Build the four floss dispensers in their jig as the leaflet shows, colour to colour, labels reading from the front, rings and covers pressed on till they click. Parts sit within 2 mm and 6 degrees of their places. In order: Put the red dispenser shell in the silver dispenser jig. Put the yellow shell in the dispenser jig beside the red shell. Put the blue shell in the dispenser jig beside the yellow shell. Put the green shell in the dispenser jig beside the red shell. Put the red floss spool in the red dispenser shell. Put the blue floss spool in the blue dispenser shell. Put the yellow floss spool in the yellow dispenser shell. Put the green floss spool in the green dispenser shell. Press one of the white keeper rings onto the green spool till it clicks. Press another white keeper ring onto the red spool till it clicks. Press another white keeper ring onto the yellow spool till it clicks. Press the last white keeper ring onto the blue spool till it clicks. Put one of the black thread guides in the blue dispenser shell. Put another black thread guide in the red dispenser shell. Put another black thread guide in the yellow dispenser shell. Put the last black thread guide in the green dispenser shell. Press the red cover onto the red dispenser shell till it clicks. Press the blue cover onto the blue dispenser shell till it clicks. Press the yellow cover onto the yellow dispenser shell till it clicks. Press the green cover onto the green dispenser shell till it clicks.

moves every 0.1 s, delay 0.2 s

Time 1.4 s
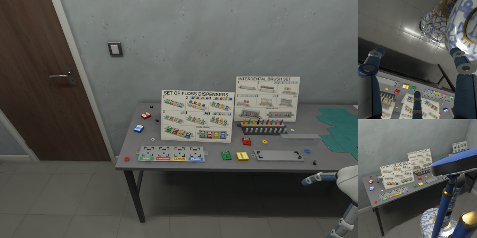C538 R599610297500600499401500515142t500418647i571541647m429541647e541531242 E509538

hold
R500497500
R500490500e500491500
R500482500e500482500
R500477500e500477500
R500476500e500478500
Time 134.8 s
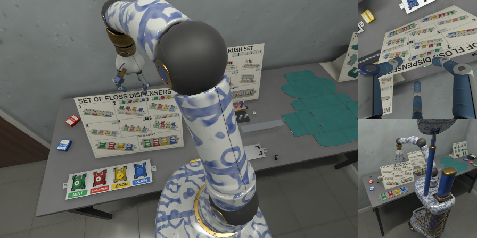C556 R463616367500600499425500566070t500457646i537522645m463522646e505535298 E490557

R522531550501508500500
R522542543501508500500
R522550535501508500500
R521555527501508500500
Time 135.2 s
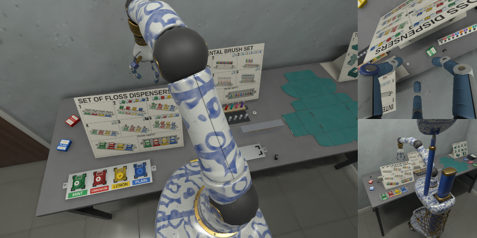C556 R472626390500600499433501574070t500457646i537522645m463522646e502545314 E490557

R520558521501508500500
R520560517501507500500
R521561514501507500500
R521562511501507500500
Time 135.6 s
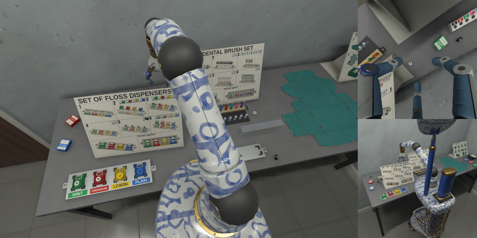C556 R481649400500600499442501582070t500457646i537522645m463521646e502557326 E490557

R519558509501506500500
R516548506501505500500
R512537504502504500500
R508524502
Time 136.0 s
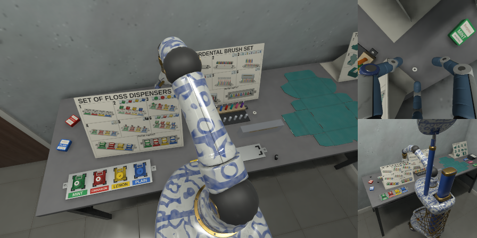C556 R490674405500600499450501587070t500457646i537522645m463521646e503569335 E490557

R504513502501501500500
hold
hold
hold
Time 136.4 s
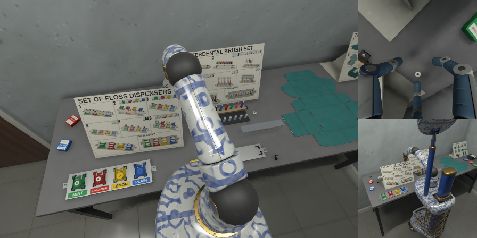C556 R493683406500600500453500588070t500457646i537522645m463521646e504575338 E490557

R500500500
hold
hold
hold
R499500500
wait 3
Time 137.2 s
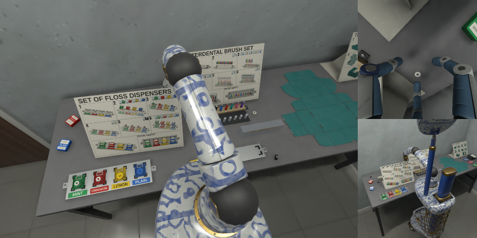C556 R493683406500600500453500588070t500457646i537522645m463521646e504575339 E490557

R502504501495500503500
R502509502491500506500
R502513502493500505500
R501512500497500502500
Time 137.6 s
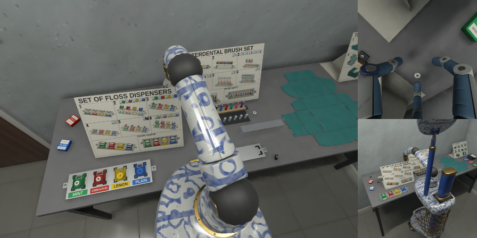C556 R493684406498600496453503588070t500457646i537522645m463521646e505577340 E490557

R500510499
R500507500
R500505500
R500503500
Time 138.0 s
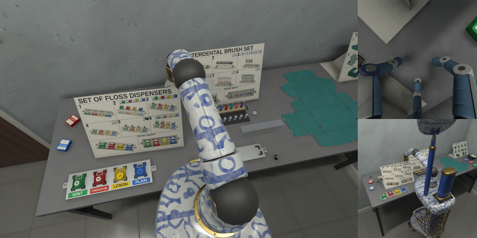C556 R493689406495599491453505588070t500457646i537522645m463521646e508584343 E490557

hold
hold
R495501499
R490501498
R487501498
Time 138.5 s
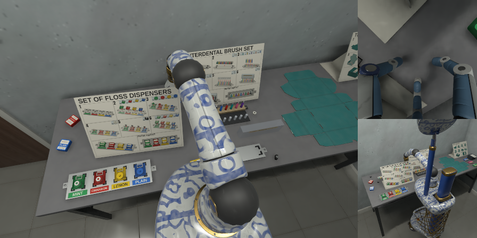C556 R493690406495599491453505588070t500457646i537522645m463521645e508584343 E490557

R488501498
Rm500502500
R497500499
R499495499
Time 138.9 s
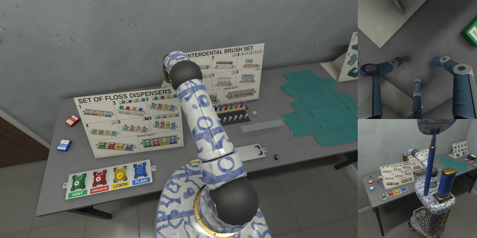C556 R489690406495599491453505588070t500457646i537522645m463520645e505585343 E490557

R500488500m500502501
R500482499502500499500m500500501e494485493
R500482499505500497500m500499500
R499489499506500496500
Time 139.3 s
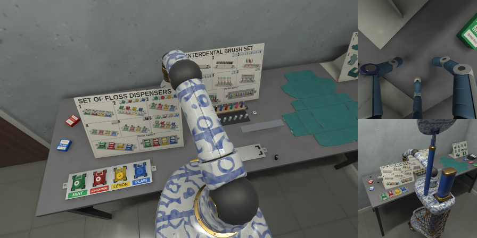C556 R488688406494599491453505588070t500457646i537522645m463522645e505584342 E490557

R500498500505500496500
R500501500503500498500
hold
hold
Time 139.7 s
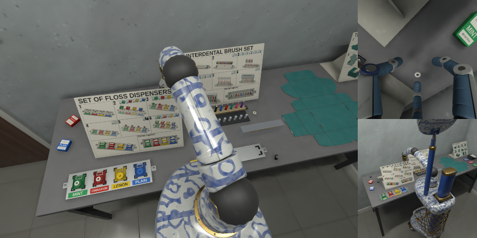C556 R488683406499600499453501588070t500457646i537522645m463521645e501577338 E490557

hold
R502500504500497500500t500503497i498498497m502499497
R506500509500494499500t500507492i493496490m507496490
R511503516500491499500t500511489i490494488m510494488
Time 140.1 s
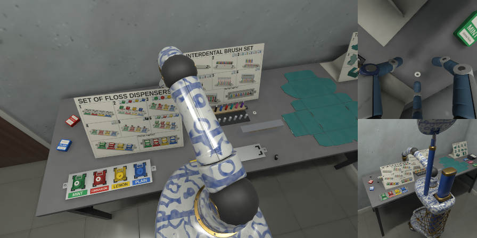C556 R488683405500600500453500588070t500457646i537522645m463521645e501577338 E490557

R513506520501489500500t500512491i491495491m510494491
R511507517501491500500i491495496m509495496
R507505510500495500500t500504498i493496499m507496499
Rt500502499i495497499m505497499
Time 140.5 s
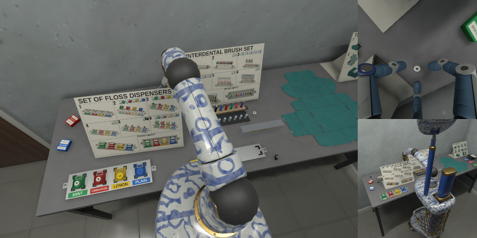C556 R492685412500600500442500582047t500468635i527516634m473516634e504582341 E490557

Rt500502499
Rt500497501
Rt500503497i493496496m507496496
R500501501t500504499i499500500m501500500
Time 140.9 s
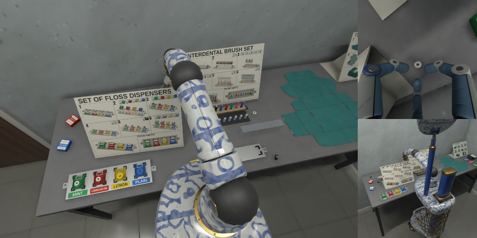C556 R493686414500600500439500579033t500473633i520512633m480512633e506586343 E490557

R500510501500499500500t500505499i497498499m503498499
R500518501t500502501i503502502m497502502
R500520501
R500515501
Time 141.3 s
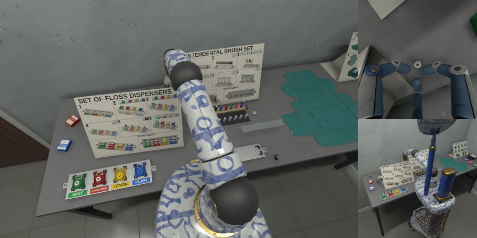C556 R493688415500600500438500579027t500476632i517510631m483510631e506587344 E490557

R500510500
R500507500
hold
R500501500
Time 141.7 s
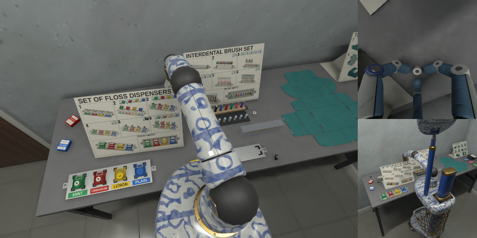C556 R493694415500600500438500579030t500477632i519512633m481511633e506592345 E490557

hold
hold
Rt500505500i496497500m504497500
hold
Rt500505500i496497500m504497500
